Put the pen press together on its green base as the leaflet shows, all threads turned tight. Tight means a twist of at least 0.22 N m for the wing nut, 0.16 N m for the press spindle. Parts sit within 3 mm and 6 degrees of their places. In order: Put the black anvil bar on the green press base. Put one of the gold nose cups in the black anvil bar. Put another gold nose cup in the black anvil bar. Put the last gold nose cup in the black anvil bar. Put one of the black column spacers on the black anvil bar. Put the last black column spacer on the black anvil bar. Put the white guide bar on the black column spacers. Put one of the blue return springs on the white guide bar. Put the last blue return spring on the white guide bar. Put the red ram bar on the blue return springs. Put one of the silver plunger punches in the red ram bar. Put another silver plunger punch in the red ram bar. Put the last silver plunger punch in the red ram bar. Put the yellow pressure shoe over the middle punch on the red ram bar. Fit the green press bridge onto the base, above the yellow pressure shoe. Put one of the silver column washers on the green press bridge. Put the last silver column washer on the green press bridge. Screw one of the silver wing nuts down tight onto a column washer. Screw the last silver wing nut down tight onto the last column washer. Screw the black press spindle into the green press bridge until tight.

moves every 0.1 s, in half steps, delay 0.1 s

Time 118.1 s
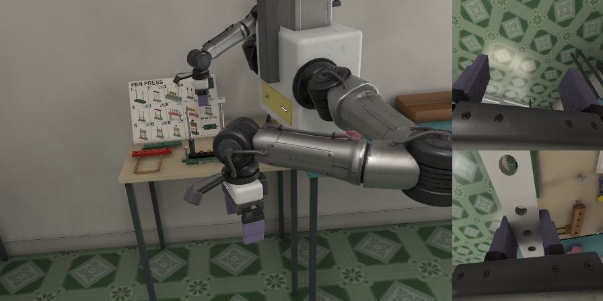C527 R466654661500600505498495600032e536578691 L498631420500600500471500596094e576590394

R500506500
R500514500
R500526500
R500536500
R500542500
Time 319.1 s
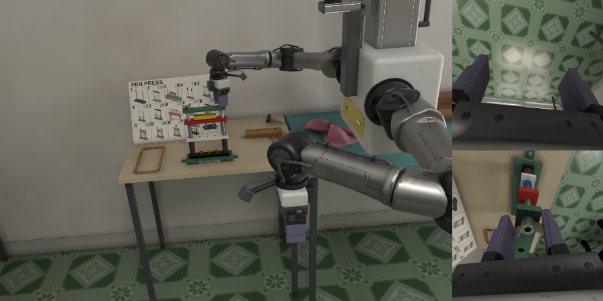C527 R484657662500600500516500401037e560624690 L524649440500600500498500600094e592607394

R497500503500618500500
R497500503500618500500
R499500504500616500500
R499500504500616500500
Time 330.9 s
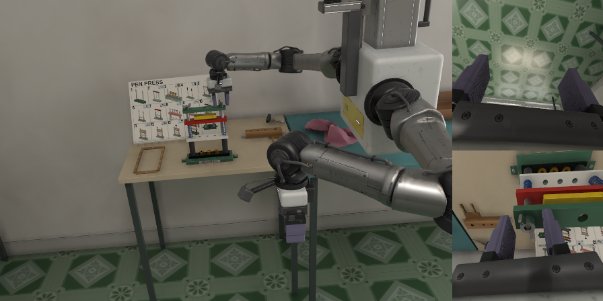C527 R484657662500600500401500485046e559625689 L524649440500600500498500600094e592607394

hold
hold
hold
R500500500500450500500
R500500500500400500500e500488503
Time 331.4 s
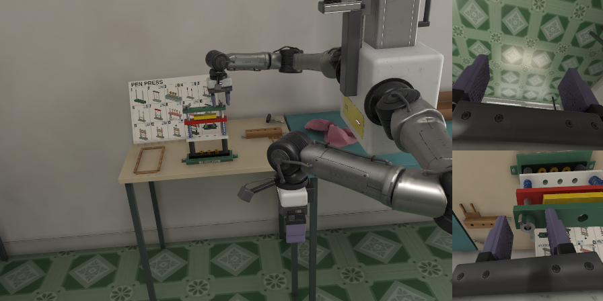C527 R484657662500600500402500481046e559625689 L524649440500600500498500600094e592607394

R500500500500380500500
R500500500500378500500
R500500500500378500500
R500500500499378502500
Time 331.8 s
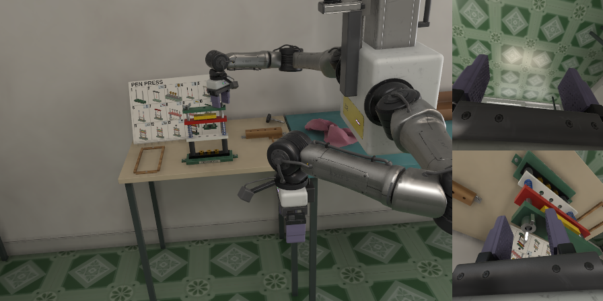C527 R484657662500600500452500413046e559624690 L524649440500600500498500600094e592607394

R500500500499378502500
R500500500500378500500
R500500500500378500500
R500500500500376500500
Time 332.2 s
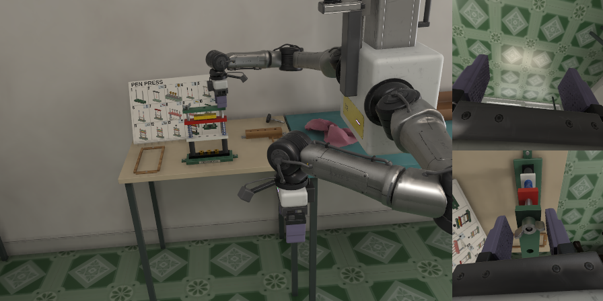C527 R484657662500600500527500404046e560623690 L524649440500600500498500600094e592607394

R500500500500376500500
R500500500500378500500
R500500500499378499500
R500500500499386499460
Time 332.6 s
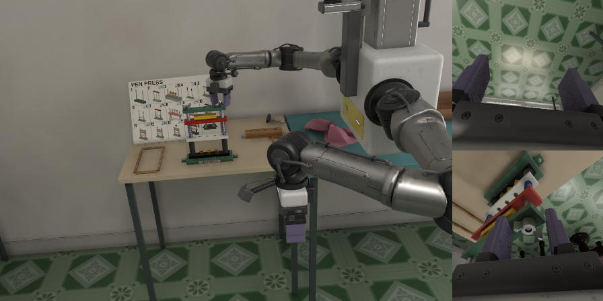C527 R484657662500600500592500462046e560623690 L524649440500600500498500600094e592607394

R500500500500428500460
R500500500500472500460
hold
hold
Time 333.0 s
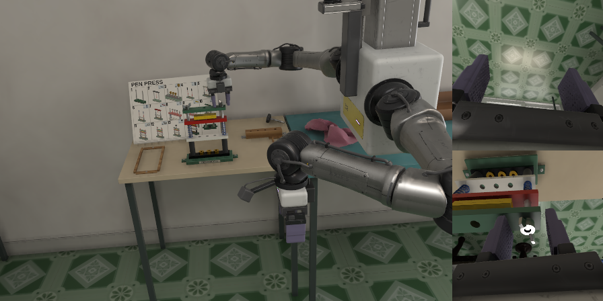C527 R484657662500600500599500516042e560622690 L524649440500600500498500600094e592607394

R500500500500502500463
hold
hold
hold
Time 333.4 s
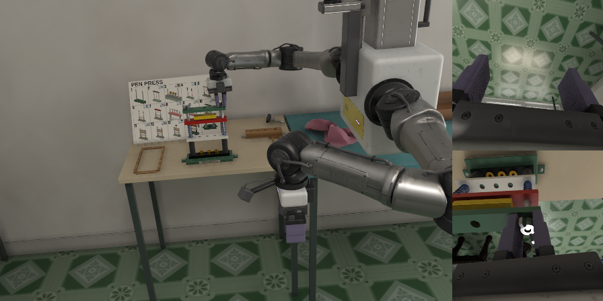C527 R484657662500600500599500515017e560622690 L524649440500600500498500600094e592607394

hold
R500500500500506500500
R500500500500538500500
R500500500501574501500
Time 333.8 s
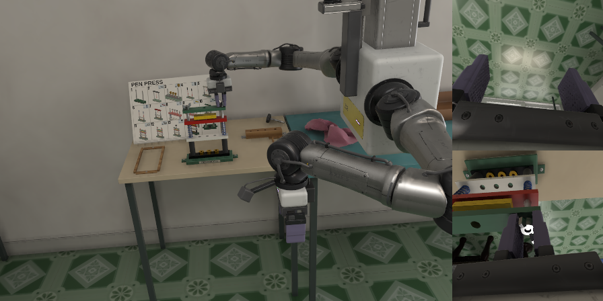C527 R484657662500600499600500504016e560623690 L524649440500600500498500600094e592607394

R500500500502592501500
R500500500500594500500
R500500500500588500500
R499500502500582500500
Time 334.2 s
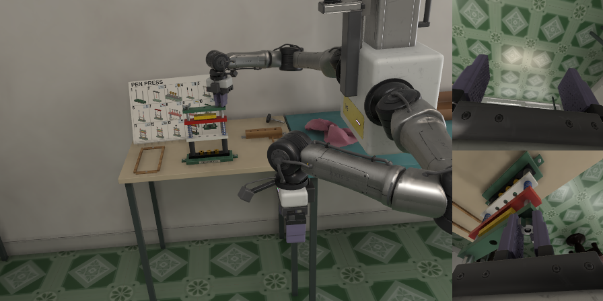C527 R484657662500600500581500442016e560623690 L524649440500600500498500600094e592607394

R499500502500572500500e496496499
R499500502501560498500
R499500502500536500500
R499500501500514500500
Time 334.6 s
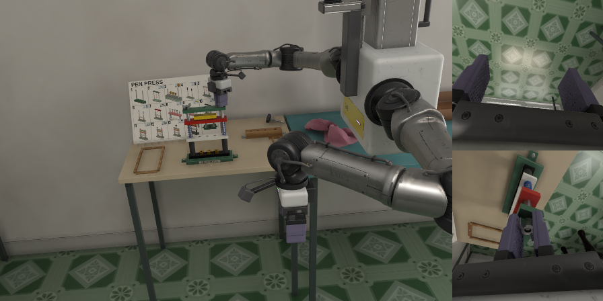C527 R484657662500600500552500415016e560623690 L524649440500600500498500600094e592607394

hold
hold
R496500502500502500512
hold
hold
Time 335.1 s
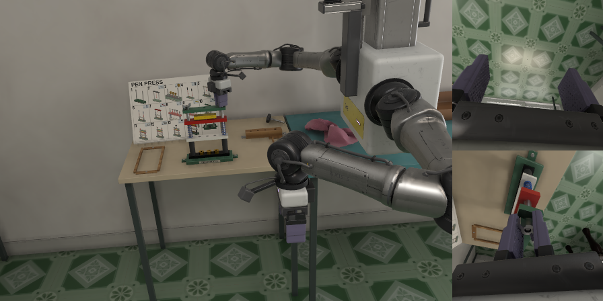C527 R484657662500600500551500414016e560623690 L524649440500600500498500600094e592607394

hold
hold
hold
R506484502500502500500
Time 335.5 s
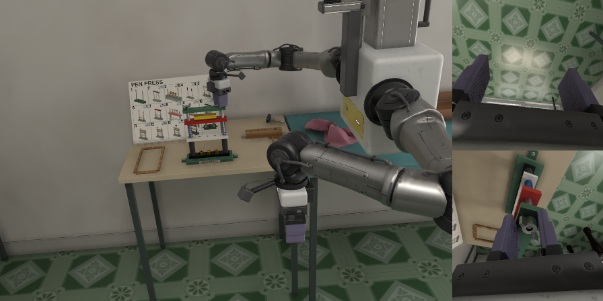C527 R484657662500600500551500414028e560623690 L524649440500600500498500600094e592607394

R508454509
R520446528500506500500
R540464557501514499500
R559494576501520499503
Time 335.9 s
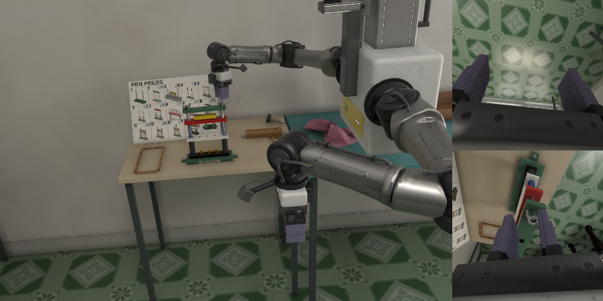C527 R488649668500600500546500411028e565619693 L524649440500600500498500600094e592607394

R562522581500522500500
R557542577500522500500
R556552573500520500500
R556554573500520500500
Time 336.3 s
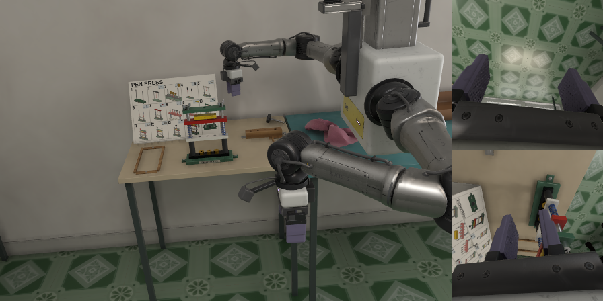C527 R501656684500600500531500405031e581612698 L524649440500600500498500600094e592607394

R556556573500520500500
R554556572500520500500
R554556572501522499500
R553554573501522499500
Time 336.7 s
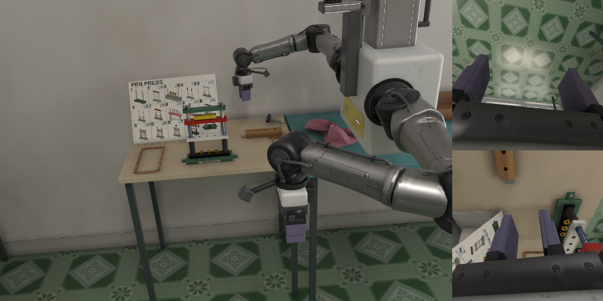C527 R512668700501600500516500401031e592605699 L524649440500600500498500600094e592607394

R554554575500520500500
R556554573500520500500
R554556572500520500500
R554556572500520500500
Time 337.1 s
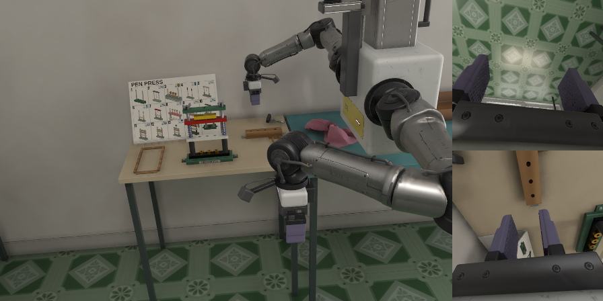C527 R523678714501600500503500400031e596602699 L524649440500600500498500600094e592607394

R554556572500520500500
R556554573501520499500
R554554572501520499500
R553554570501520499500
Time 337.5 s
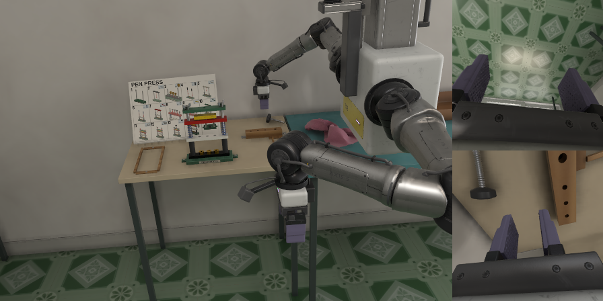C527 R536692731502600499486500401031e596602699 L524649440500600500498500600094e592607394

R551554569502520501500
R546548562502518501500
R539538550501514499500
R523526531501508498500
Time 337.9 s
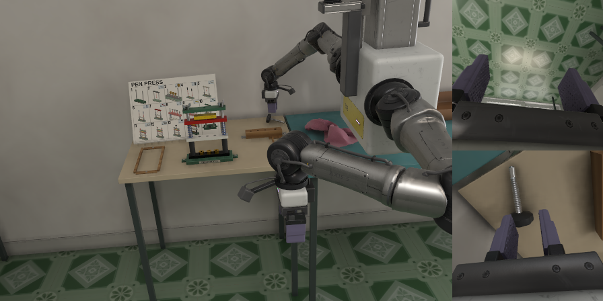C527 R545702744502600499473500404031e593608699 L524649440500600500498500600094e592607394

R509510514
hold
hold
R501524499500504503500
